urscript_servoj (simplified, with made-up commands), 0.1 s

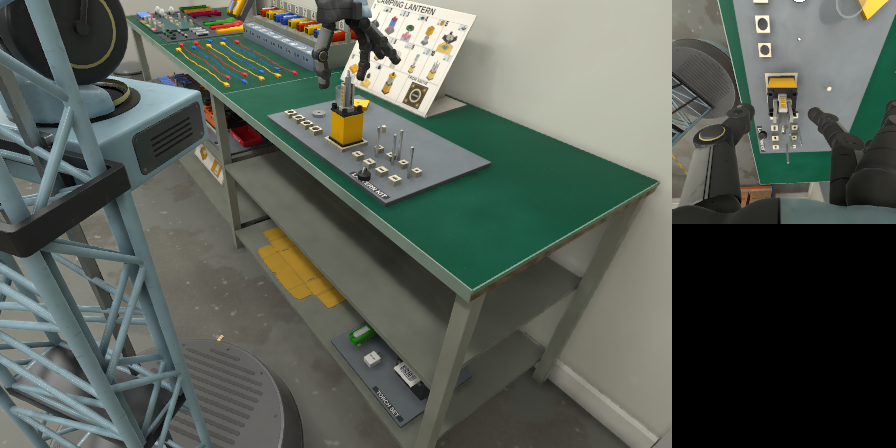R joints 13 27 -6 116 -1 36 21, 610 -190 987, 0 -6 -100, 78 -62 4, 76, tips 0 -55 184, 30 126 155, 0 45 185, -30 127 155. Torso joints 536. Camera -335 -523 1288, 75 27 -60, 36 -93 2
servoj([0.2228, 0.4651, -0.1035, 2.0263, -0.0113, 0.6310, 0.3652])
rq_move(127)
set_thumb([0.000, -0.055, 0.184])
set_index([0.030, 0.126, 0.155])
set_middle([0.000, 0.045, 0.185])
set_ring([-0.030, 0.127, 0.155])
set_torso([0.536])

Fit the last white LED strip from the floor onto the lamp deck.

servoj([0.2193, 0.4630, -0.1038, 2.0289, -0.0117, 0.6306, 0.3687])
rq_move(134)
set_thumb([0.000, -0.057, 0.179])
set_middle([0.000, 0.058, 0.180])
set_ring([-0.030, 0.126, 0.156])
